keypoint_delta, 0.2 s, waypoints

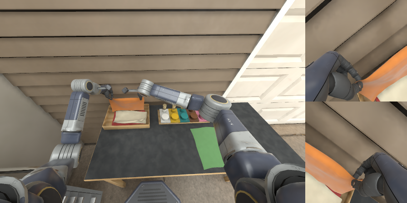R -83 498 507, -10 99 8, -14 -9 99, 0, tips 14 47 123, 16 61 124, 7 45 63, -10 43 56, -22 42 51. L -284 487 509, 9 99 7, -7 8 -99, 0, tips 15 -38 123, 17 -52 124, 7 -45 62, -10 -43 56, -22 -42 51. Base. Camera 671, 0 72 70, 100 0 0

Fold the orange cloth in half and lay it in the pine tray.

Rt503510496i500491497m500500500r500500500l501499501 L500500500t501489496i502510495r500500500l501500500 B500500500
